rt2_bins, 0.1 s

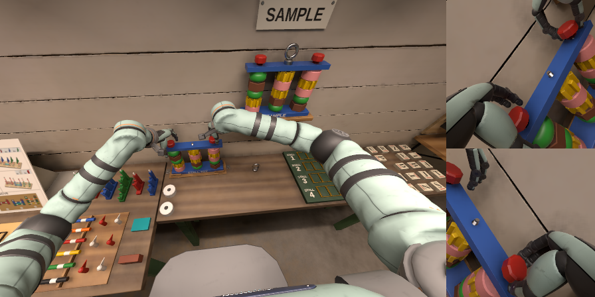R 538 -18 198, 0 -1 -100, 97 24 0, 18, tips 6 24 104, 17 55 105, 3 54 104. L 525 159 190, 13 -5 -99, -93 35 -14, 78, tips 13 2 105, 18 -80 105, -4 -97 103. Base. Head -6 46. Camera 95 -9 633, 67 -7 -74, -10 -99 0

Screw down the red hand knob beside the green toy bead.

0 127 128 128 128 128 128 222 128 128 128 128 128 128 128 128 128 127 128 128 128 128 128 31 128 128 128 128 128 128 129 129 128 128 128 128 128 128
